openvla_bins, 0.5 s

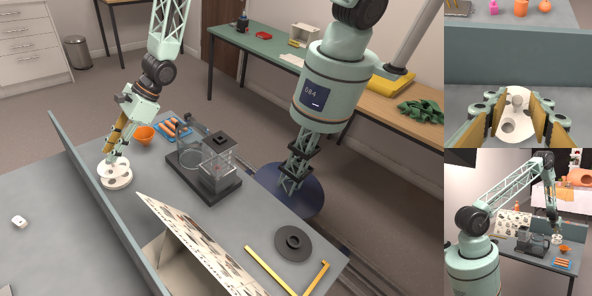R -391 12 870, -57 78 25, -56 -59 58, 40. Camera 767, 7 -73 -68

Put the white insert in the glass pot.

128 128 128 128 128 128 14
